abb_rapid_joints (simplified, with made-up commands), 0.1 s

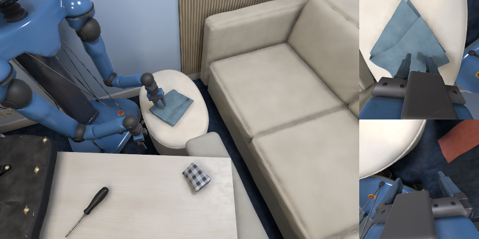R joints -29 6 107 0 -110 -11, 430 -24 444, 6 3 -100, 63 -77 2, 94. L joints 3 -9 128 -1 -106 -64, 410 234 471, 24 2 -97, -85 -49 -22, 42. Torso joints 265. Camera 873 -328 1497, -26 43 -86, 89 45 -4
T_ROB_R: MoveAbsJ [-28.8,6.4,107.3,-0.2,-109.7,-10.6], v10, fine, tool0;
T_ROB_R: g_MoveTo 94.0;
T_ROB_L: MoveAbsJ [2.8,-8.6,128.0,-0.7,-105.6,-63.8], v10, fine, tool0;
T_ROB_L: g_MoveTo 42.2;
Set_torso [265.2];

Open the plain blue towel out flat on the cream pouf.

T_ROB_L: MoveAbsJ [-0.3,-6.4,126.2,-2.5,-106.1,-52.3], v150, fine, tool0;
